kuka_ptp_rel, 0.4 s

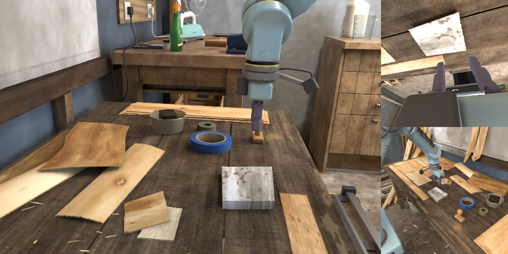R joints -12 32 4 103 -17 52 4, 547 128 141, 1 0 -100, 0 -100 0, 43. Torso joints 367. Camera 594 764 350, 12 -94 -33, -99 -14 1

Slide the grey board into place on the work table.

PTP_REL {A1 -3.40, A2 7.82, A3 -0.55, A4 -0.98, A5 1.55, A6 -8.05, A7 5.81}
